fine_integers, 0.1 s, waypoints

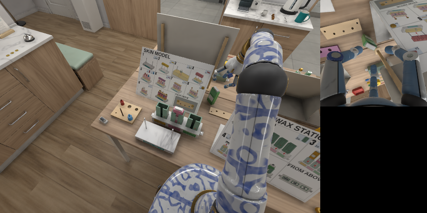R 641 105 203, 5 24 -97, 67 71 21, 60, tips 0 -38 146, 33 19 146, -33 19 146. Base. Camera 7 181 732, 53 24 -81, 41 -91 0
64145,10451,20325,-11090,-28714,-3758,5976,0,-3768,14644,3313,1922,14621,-3257,1890,14635,0,0,0

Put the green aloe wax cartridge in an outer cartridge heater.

64238,10498,16300,-11106,-28737,-3756,5973,0,-3777,14642,3316,1932,14615,-3269,1889,14629,-1,-53,1
